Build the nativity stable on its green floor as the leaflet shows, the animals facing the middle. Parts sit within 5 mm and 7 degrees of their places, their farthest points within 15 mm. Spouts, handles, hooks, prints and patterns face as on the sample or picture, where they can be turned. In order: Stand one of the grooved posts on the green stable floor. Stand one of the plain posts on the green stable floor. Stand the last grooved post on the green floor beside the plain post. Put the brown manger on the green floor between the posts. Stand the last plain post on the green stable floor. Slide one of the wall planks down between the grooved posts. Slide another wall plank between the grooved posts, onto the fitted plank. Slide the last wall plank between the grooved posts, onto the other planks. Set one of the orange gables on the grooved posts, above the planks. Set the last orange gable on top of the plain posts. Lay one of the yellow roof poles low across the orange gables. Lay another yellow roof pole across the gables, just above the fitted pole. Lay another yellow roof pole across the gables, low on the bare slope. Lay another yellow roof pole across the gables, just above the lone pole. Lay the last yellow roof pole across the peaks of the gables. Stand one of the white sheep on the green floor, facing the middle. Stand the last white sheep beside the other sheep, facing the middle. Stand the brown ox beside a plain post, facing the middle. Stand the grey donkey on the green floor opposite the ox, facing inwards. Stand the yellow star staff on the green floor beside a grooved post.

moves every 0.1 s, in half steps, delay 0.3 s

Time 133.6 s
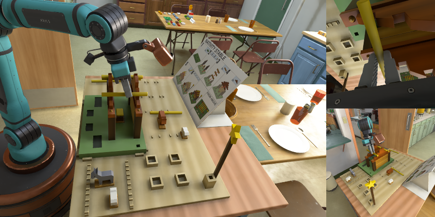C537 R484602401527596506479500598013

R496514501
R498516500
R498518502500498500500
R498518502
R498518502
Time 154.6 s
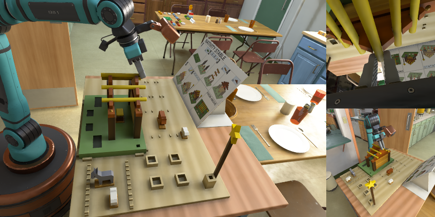C537 R494595422540591509478500598013

hold
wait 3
R492486501
R488472500
R481454497500504500500
R483444494500510502500
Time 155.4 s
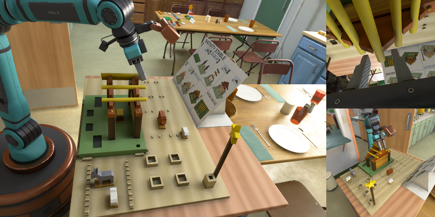C537 R494595422540591509478500598038

R495450495499524506500
R513464494497540508500
R539492493496560513500
R561518491493574511500
R581546491493584509500
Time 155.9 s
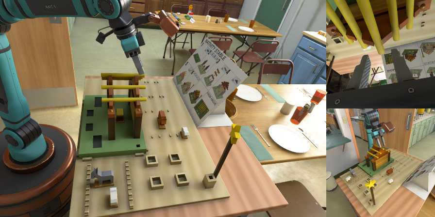C537 R492587421538592505487500599038

R592568493491586505500
R598584494488586502500
R598596494488584498500
R598604494485584494500
R598608496484582490500
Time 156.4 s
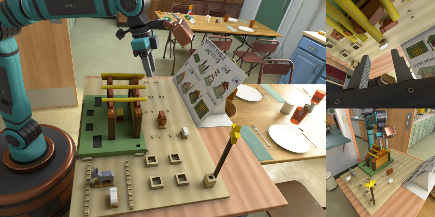C537 R505593419530594486533503594038

R596612497482580486500
R594614497482578484500
R589614498479576481500
R580610497479572479500
R566598497479564479500
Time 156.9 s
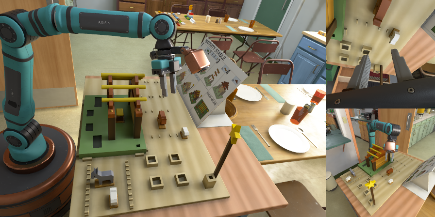C537 R524613418520591463577508563038

R552582497483552478500
R535560493488538484500
R521542491492524489500
R509524491495512495500
hold
